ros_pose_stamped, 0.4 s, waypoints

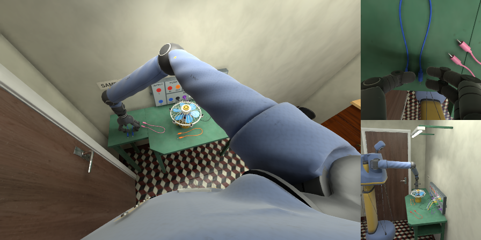R 719 254 32, -5 -1 -100, 5 -100 0, 22, tips 0 -23 158, 15 21 160, -15 21 160. Base. Head -12 53. Camera 131 -17 855, 59 -13 -80, -22 -98 0
pose: {position: {x: 0.7195, y: 0.2538, z: 0.0320}, orientation: {x: 0.999, y: 0.025, z: -0.023, w: 0.002}}
gripper: {position: 0.0216}
thumb: {thumb_x: 0.0000, thumb_y: -0.0230, thumb_z: 0.1583}
index: {index_x: 0.0152, index_y: 0.0210, index_z: 0.1602}
middle: {middle_x: -0.0152, middle_y: 0.0211, middle_z: 0.1598}
base: {forward: 0.0000, left: 0.0000, turn_left: 0.000}
head: {pan: -0.218, tilt: 0.918}

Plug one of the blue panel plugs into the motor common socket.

pose: {position: {x: 0.7202, y: 0.2461, z: 0.0075}, orientation: {x: 0.998, y: 0.030, z: -0.023, w: -0.046}}
thumb: {thumb_x: 0.0000, thumb_y: -0.0226, thumb_z: 0.1586}
index: {index_x: 0.0152, index_y: 0.0211, index_z: 0.1603}
middle: {middle_x: -0.0152, middle_y: 0.0212, middle_z: 0.1597}
base: {forward: 0.0000, left: 0.0001, turn_left: 0.001}
